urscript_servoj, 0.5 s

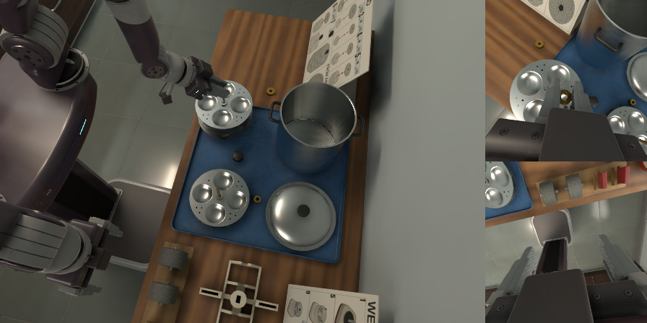R joints 2 1 14 127 0 38 -2, 333 -196 341, 0 0 -100, 0 -100 0, 94. L joints 10 13 44 121 20 -40 -1, 422 305 230, 59 33 -74, 49 -87 1, 20. Torso joints 829. Base. Camera 606 -194 971, -10 37 -92, 97 24 0
servoj([0.0286, 0.0239, 0.2358, 2.2156, 0.0018, 0.6680, -0.0301]) # right
rq_move(0) # right
servoj([0.1816, 0.2287, 0.7682, 2.1057, 0.3441, -0.7058, -0.0112]) # left
rq_move(201) # left
set_torso([0.829])
set_base([0.000, 0.000, 0.0000])

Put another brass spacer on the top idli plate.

servoj([0.0280, 0.0230, 0.2359, 2.2164, -0.0002, 0.6672, -0.0280]) # right
servoj([0.2883, 0.2404, 0.7700, 2.0857, 0.2876, -0.7036, -0.0244]) # left
rq_move(255) # left
set_base([0.000, 0.000, 0.0001])
